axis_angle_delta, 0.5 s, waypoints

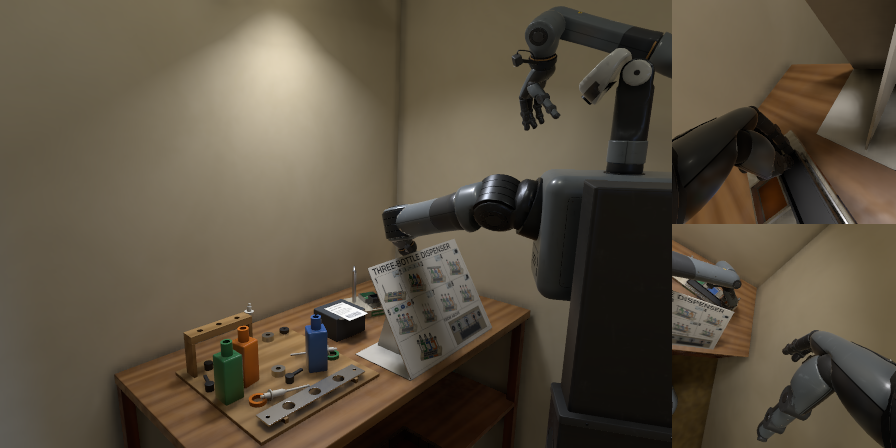R 386 116 641, -7 -39 -92, 89 39 -23, 96, tips 17 -13 122, 29 106 123, 6 107 125, -18 107 121. L 584 430 70, -10 4 -99, -55 83 9, 0, tips 16 -41 123, 24 -55 124, 6 -54 124, -14 -43 57. Base. Camera -967 267 653, 93 29 -23, 29 -96 -1

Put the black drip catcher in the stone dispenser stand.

right position: 0.0 0.1 0.0; rotation: 0.26 -0.88 -0.41 0.3; thumb: 0.0 0.0 0.0; index: 0.0 0.0 0.0; middle: 0.0 0.0 0.0; ring: 0.0 0.0 0.0
left position: 0.0 0.1 -1.4; rotation: -0.79 0.60 0.11 4.1; thumb: 0.4 -2.7 -1.4; index: -0.1 1.7 -0.8; middle: 0.0 1.2 -0.6; ring: 0.0 0.0 0.0
base: 0.0 0.0 0.0
